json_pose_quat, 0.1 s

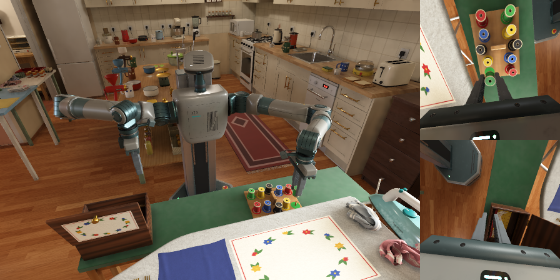R 455 -367 1036, 0 1 -100, 100 1 0, 20. L 641 270 902, 0 0 -100, -99 13 0, 29. Base. Camera 1237 -273 1633, -81 22 -54, 28 96 -3
{"right": {"position": [0.455, -0.367, 1.036], "rotation": [0.002, -0.702, -0.712, -0.005], "gripper": 0.020}, "left": {"position": [0.641, 0.270, 0.902], "rotation": [0.001, -0.660, 0.752, 0.002], "gripper": 0.029}, "base": [0.000, 0.000, 0.000]}

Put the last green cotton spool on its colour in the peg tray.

{"left": {"position": [0.645, 0.279, 0.889], "rotation": [0.002, -0.660, 0.752, 0.002], "gripper": 0.025}}
